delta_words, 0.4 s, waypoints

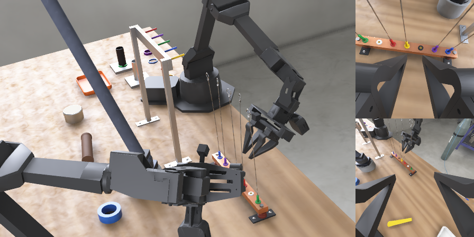R -5 656 878, 36 53 77, 93 -12 -36, 66. L 73 848 1222, -61 73 -29, -44 -1 90, 26. Camera 927, -7 51 86, 99 13 0

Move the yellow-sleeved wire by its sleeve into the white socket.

R tipaway 0 L left 28 down 26 near 34 tipnear 1 tipleft 1
